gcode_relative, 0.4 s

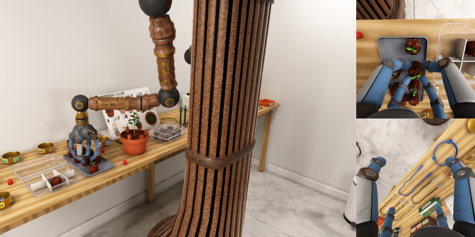R 280 -777 257, 1 0 -100, 100 -7 1, 195, tips 0 -110 179, 109 0 179, 0 109 179, -109 0 179. L 410 415 64, 0 0 -100, -69 72 0, 39, tips 0 30 178, 29 0 178, 1 -29 179, -29 0 179. Base. Camera -740 989 702, 64 -70 -33, -73 -68 3

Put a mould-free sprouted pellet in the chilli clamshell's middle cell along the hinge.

T1 G91 G1 X-0.1 Y-0.4 Z-0.3
T2 G91 G1 X6.2 Y62.4 Z38.6 A0.0 B0.0 C0.0 S24.2
